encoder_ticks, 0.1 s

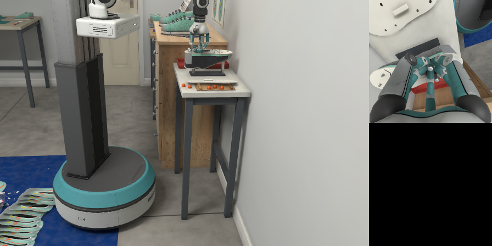R joints -28 31 113 1 36 -97, 496 236 965, 0 0 -100, -56 83 0, 14, tips 0 -16 146, 14 -4 145, 8 12 145, -8 12 145, -14 -4 145. Torso joints 772. Camera 830 -1531 1379, -20 88 -43, 97 23 3
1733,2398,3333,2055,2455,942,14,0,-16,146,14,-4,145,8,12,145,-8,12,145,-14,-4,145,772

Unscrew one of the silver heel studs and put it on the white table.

1733,2399,3334,2054,2453,941,0,0,-6,140,2,-1,138,1,1,138,-1,2,138,0,0,137,772
